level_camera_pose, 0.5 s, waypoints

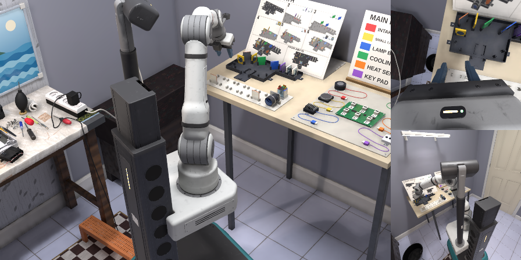R 57 1061 2077, 20 89 40, 90 0 -44, 44. Base. Camera 1968, -4 57 82, 100 7 0
R514765769520589540590500456044 B500500500

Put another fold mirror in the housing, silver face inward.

R501774753529590533575500433044
